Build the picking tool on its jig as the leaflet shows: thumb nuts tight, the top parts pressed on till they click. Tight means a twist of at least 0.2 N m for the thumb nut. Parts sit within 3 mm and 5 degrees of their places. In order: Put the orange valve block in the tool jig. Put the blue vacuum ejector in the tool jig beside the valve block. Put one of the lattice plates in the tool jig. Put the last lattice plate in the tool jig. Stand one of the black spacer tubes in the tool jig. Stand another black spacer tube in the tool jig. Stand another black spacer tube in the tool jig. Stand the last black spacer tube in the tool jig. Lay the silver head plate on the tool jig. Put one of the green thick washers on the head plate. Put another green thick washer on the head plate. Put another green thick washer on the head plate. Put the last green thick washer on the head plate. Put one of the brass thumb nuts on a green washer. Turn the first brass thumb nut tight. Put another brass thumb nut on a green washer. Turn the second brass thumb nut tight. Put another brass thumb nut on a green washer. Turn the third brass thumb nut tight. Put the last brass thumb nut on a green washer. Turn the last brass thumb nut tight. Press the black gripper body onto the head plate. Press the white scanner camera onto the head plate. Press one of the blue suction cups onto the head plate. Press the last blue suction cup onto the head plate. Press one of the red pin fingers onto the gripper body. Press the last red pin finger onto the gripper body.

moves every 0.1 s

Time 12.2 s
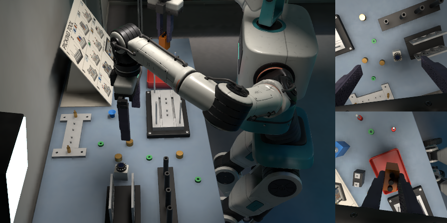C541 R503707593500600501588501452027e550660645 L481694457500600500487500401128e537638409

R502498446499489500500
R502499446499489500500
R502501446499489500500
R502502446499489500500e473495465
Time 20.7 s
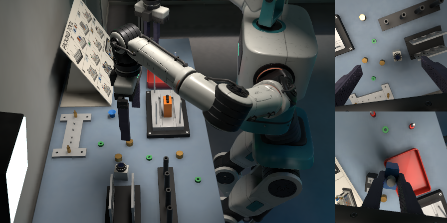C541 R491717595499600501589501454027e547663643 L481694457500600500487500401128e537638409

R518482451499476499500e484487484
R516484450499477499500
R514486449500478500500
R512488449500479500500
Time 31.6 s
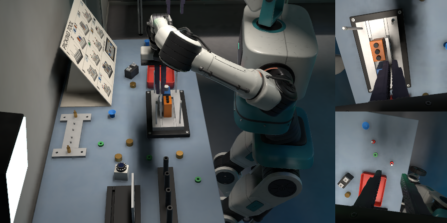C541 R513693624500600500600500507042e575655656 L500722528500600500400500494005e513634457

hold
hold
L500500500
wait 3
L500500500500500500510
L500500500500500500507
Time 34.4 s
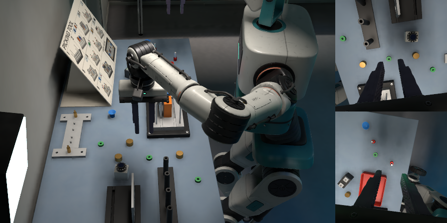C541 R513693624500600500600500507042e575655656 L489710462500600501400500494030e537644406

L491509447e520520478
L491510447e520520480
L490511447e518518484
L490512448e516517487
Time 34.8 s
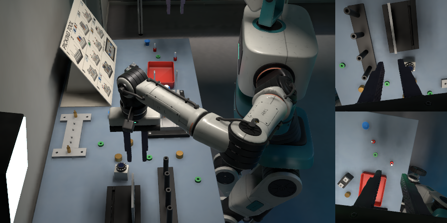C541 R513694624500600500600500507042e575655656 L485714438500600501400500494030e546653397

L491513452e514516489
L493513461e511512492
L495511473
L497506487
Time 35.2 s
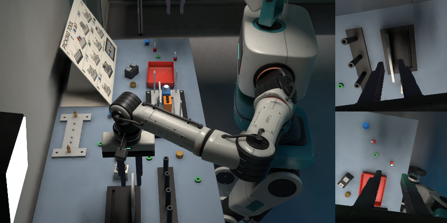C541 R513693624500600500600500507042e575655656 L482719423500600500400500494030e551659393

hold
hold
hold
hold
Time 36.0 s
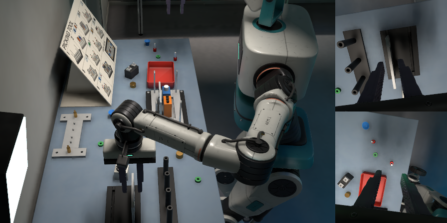C541 R513693624500600500600500507042e575655656 L483726422500600500400500494030e551661392

L500507500
hold
hold
L500500500500500500470
hold
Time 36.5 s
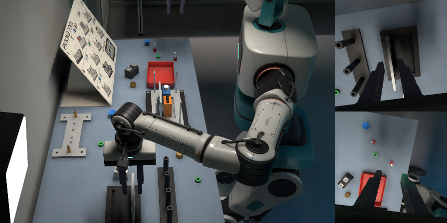C541 R513693624500600500600500507042e575655656 L483727422500600500400500494030e551661392

hold
hold
hold
hold
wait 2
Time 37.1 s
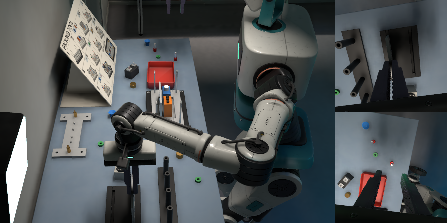C541 R513693624500600500600500507042e575655656 L483727422500600500400500494005e551661392

L501484503
L503468509
L506463523
L509467535
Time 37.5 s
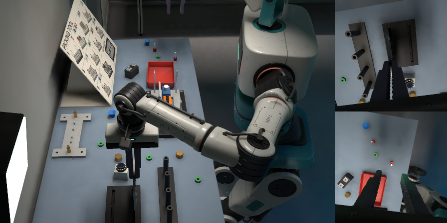C541 R513693624500600500600500507042e575655656 L484716427500600500400500494005e550658393

L511471542
L513475544
L513477545
L513479546
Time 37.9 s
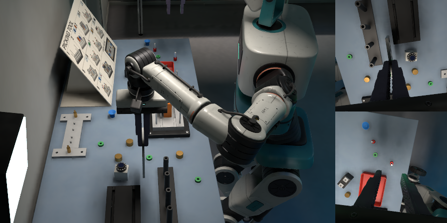C541 R513693624500600500600500507042e575655656 L490703449500600499400500494005e545651398

L513480547
L513482548e485476520
L513483548e486474523
L513484548e485476525
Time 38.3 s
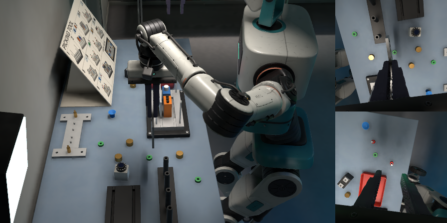C541 R513694624500600500600500507042e575655656 L496695470500600499400500494005e537640407

L513485548e485478527
L513487549e486478530
L513489549e486479533
L513490550e487481535
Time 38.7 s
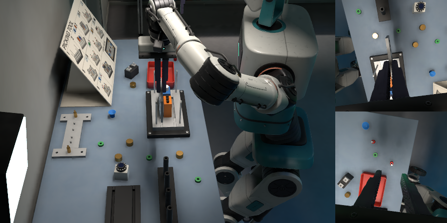C541 R513693624500600500600500507042e575655656 L502690492500600499400500494005e531630421

L513493550e488482537
L514496550e490484539
L514501550e490487540
L513506549e491491540
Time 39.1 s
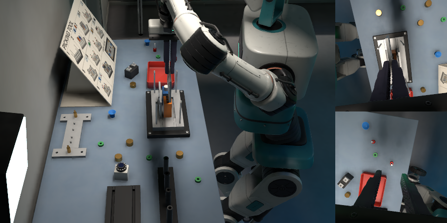C541 R513693624500600500600500507042e575655656 L508689515500600499400500494005e525623440

L512517544e490497537
L510528537e489503532
L505540523e488509520
L501547509e488513510
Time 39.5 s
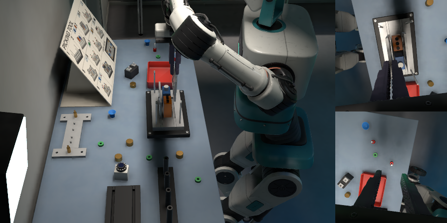C541 R513694624500600500600500507042e575655656 L512701528500600499400500494005e521623454

L500543501e489513504
L500532499e492510502
L500517499
hold
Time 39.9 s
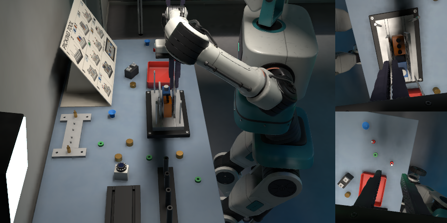C541 R513694624500600500600500507042e575655656 L512715528500600500400500494005e517628456

hold
hold
hold
L500507500
L500513500
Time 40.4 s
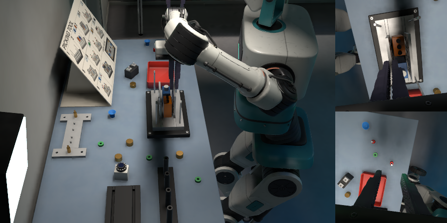C541 R513693624500600500600500507042e575655656 L512717528500600500400500494005e517628456

L500513500
L500510501
L500509501
L500508500
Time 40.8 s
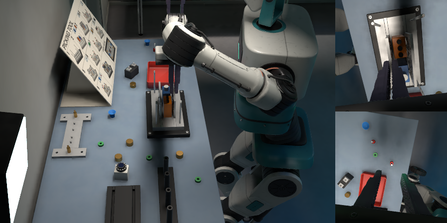C541 R513693624500600500600500507042e575655656 L512722529500600500400500494005e515631457

L500505500
hold
hold
L500500500
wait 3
L500500500500500500510
L500500500500500500507
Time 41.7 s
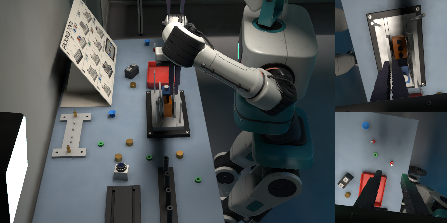C541 R513694624500600500600500507042e575655656 L512722528500600500400500494005e515631457

hold
hold
hold
hold
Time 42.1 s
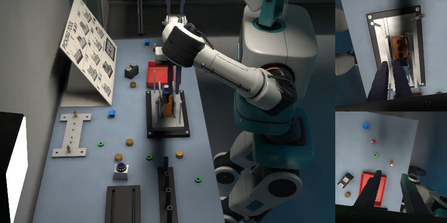C541 R513693624500600500600500507042e575655656 L512722528500600500400500494012e515631457

hold
hold
L500498500
L500493500
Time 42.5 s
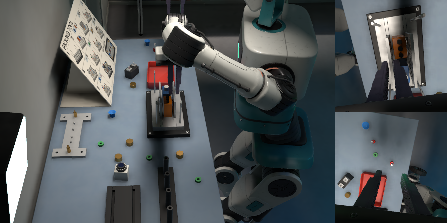C541 R513693624500600500600500507042e575655656 L512722528500600500400500494012e515631457

L500484497500500500526
L500474489
L499470477
L498476462e514493459
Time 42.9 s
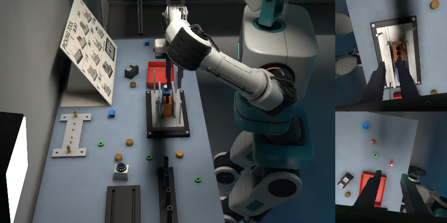C541 R513694624500600500600500507042e575655656 L511711521500600500400500494035e518628450

L498484451e517498451
L498491447e518506448
L498496446e520512448
L498500445e522515450
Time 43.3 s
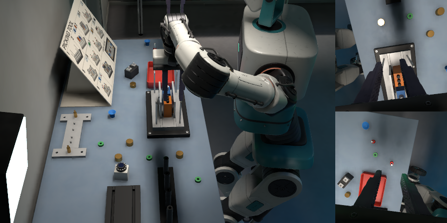C541 R513694624500600500600500507042e575655656 L511707497500600501400500494038e526630427

L498502445e524519452
L498503445e526523455
L498504445e529527458
L498505445e530530462
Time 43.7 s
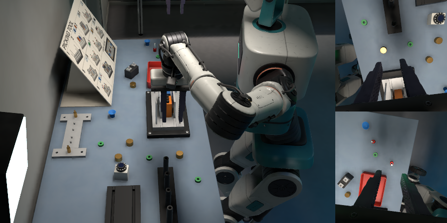C541 R513694624500600500600500507042e575655656 L510708476500600501400500494038e539641406

L498506445499500500500e532532466
L498507445
L498508445
L497509446
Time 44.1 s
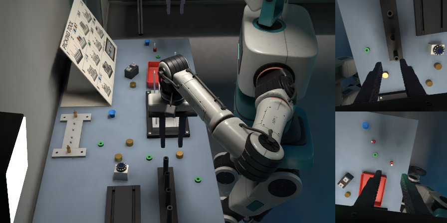C541 R513693624500600500600500507042e575655656 L509711452500600502400500494038e554657392

L497510446
L497511445
L497511445
L498512445
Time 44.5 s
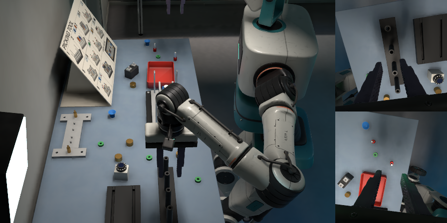C541 R513693624500600500600500507042e575655656 L508716426500600502400500494038e567673387

L498513450
L498514459
L498511470
L499506485
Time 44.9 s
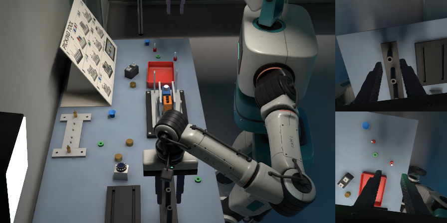C541 R513693624500600500600500507042e575655656 L508721410500600501400500494038e574680386

hold
hold
L501511499
L502522498
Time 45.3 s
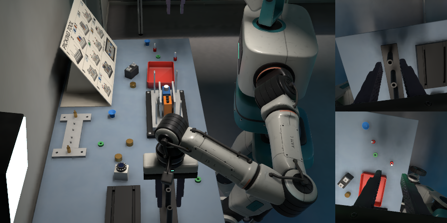C541 R513694624500600500600500507042e575655656 L508723410500600500400500494038e575680386

L501524498
L500520499
L500512500
hold
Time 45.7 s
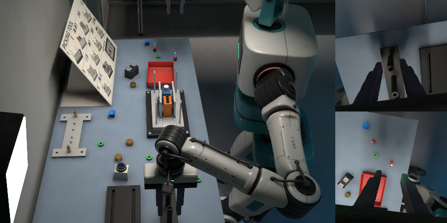C541 R513693624500600500600500507042e575655656 L508732409500600500400500494038e578682387

hold
L500499500500500500462
hold
hold
L500500500
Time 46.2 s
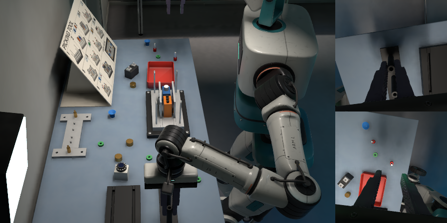C541 R513693624500600500600500507042e575655656 L508732409500600500400500494015e578682386

hold
hold
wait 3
Le501493499
Le501490499
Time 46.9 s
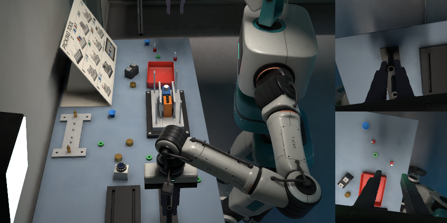C541 R513694624500600500600500507042e575655656 L508732409500600500400500494015e578681386

Le501490499
Le502490499
Le501491499
Le501491499
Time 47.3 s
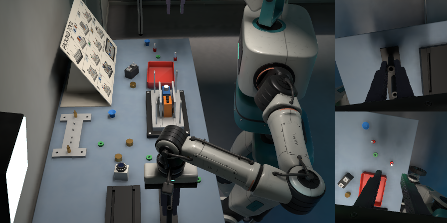C541 R513694624500600500600500507042e575655656 L508732409500600500400500494015e579676386

hold
Le500492499
Re501499500 Le501489500
Le501490501
